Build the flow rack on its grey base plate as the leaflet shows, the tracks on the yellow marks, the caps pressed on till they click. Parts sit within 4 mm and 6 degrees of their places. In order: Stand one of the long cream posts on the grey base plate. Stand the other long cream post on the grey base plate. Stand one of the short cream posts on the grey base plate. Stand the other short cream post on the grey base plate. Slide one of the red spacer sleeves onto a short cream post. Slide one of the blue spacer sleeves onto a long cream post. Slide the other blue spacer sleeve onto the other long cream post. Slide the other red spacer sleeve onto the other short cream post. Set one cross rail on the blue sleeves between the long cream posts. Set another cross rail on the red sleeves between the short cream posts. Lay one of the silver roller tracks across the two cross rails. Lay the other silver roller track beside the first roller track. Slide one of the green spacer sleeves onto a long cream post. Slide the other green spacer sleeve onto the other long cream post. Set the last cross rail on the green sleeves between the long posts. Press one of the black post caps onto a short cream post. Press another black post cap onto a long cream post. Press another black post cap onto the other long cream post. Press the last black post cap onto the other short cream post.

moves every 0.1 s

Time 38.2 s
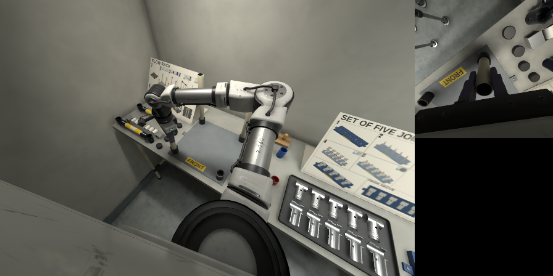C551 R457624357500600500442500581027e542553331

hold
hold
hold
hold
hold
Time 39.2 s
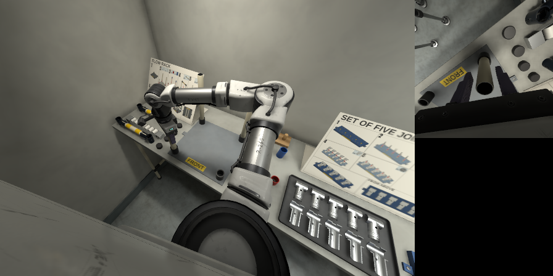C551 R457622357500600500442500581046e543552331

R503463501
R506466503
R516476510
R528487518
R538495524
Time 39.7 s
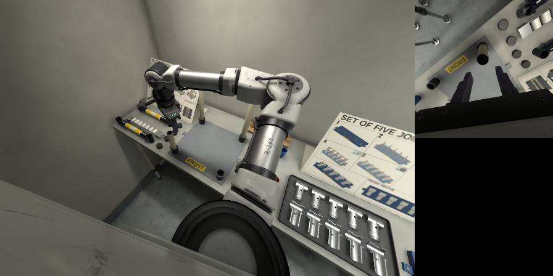C551 R464607361500600500442500581046e547546327

R541499526
R535500523
R526500516
R514500509500500499500
R505500503
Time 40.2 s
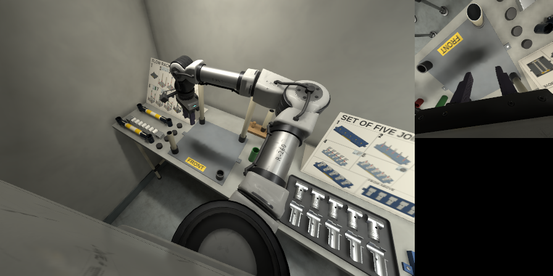C551 R480607371500600500442500581046e555548322

hold
hold
B500498500
B498493500
B496486500
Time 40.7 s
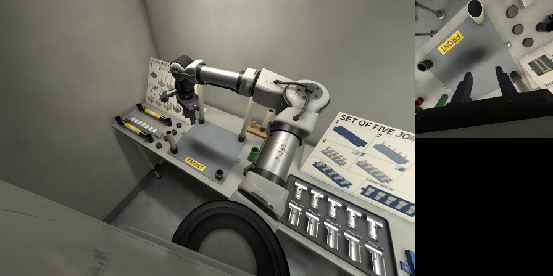C551 R480607371501600500442501581046e555548322

B494478500
B492471500
B491466500
B490462500
B489460500
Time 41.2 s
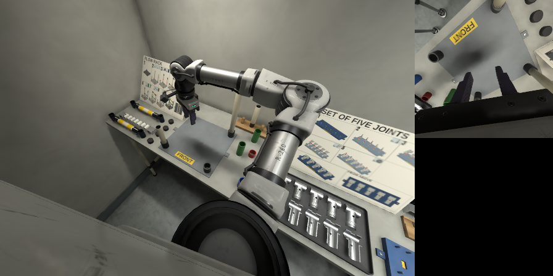C551 R480607371501600500442501581046e553548323

B489460500
B490462500
B491465500
B492470500
B493475500
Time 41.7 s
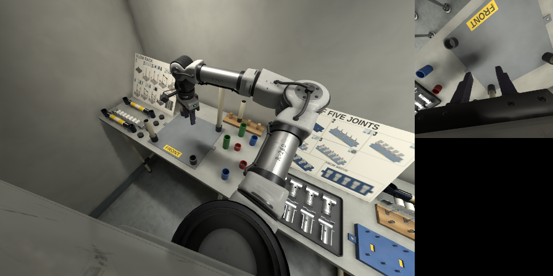C551 R480607371501600500442500581046e554548323

B495482500
B497490500
hold
hold
hold
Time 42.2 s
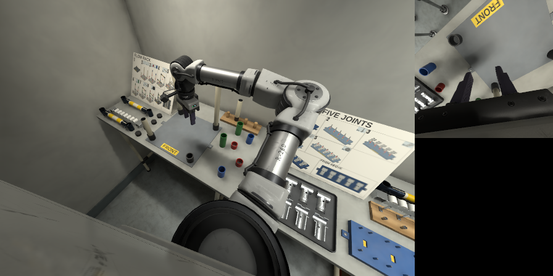C551 R480607371501600500442501581046e555548322

hold
hold
R513491499
R527480499
R538472498
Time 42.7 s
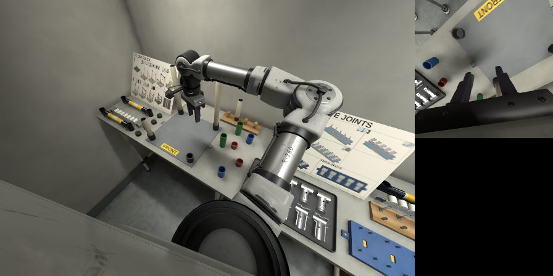C551 R487601371501600500442500581046e559546319

R544470498
R546470501
R548472505
R549478510
R550485517
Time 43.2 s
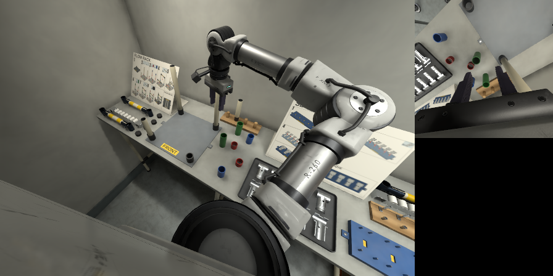C551 R512587374500600500442500581046e569542306

R549492524
R547499529
R542506535
R537511539500500500500
R531518542
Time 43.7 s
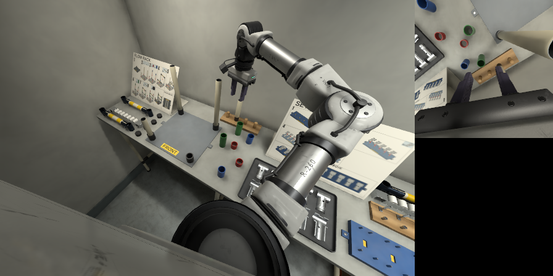C551 R535589391499600499442500581046e570546308

R525523544
R520527545
R516528544
R512524538
R509518528
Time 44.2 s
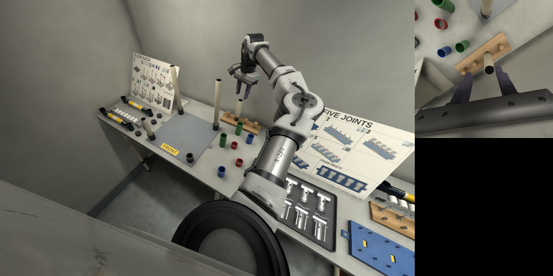C551 R545602412499600499442500581046e557555323

R504510516
hold
R499500501500500499500
R500500500
hold
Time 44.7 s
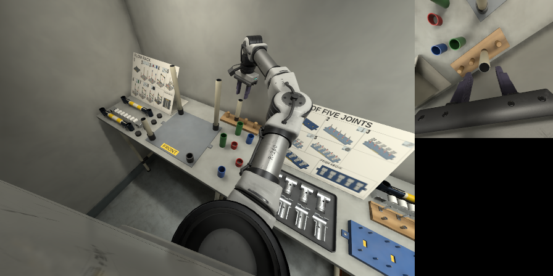C551 R546603415500600499442501581046e553556326

hold
hold
R500512500
R500525501
R500531501
R499528500
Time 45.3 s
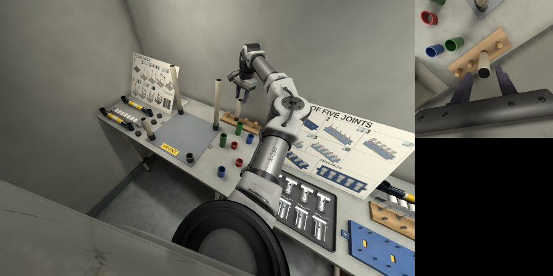C551 R546610415500600499442501581046e554560326

R499525499
R500522500
R500514500
hold
hold
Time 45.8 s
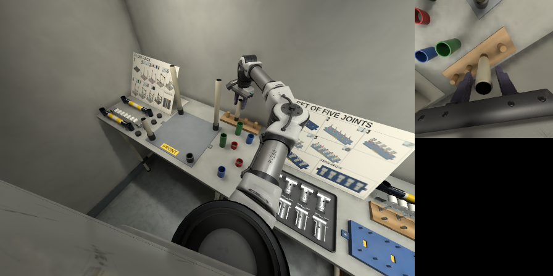C551 R545621415500600499442501581046e556565326

R500499500500500501470
hold
hold
hold
hold
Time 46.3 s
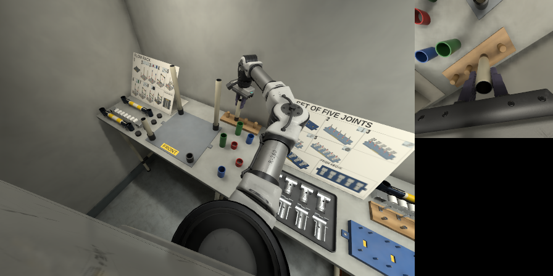C551 R545620415499600499442500581027e556565326

hold
hold
hold
R501486500
R500470500
R499460498501501500500
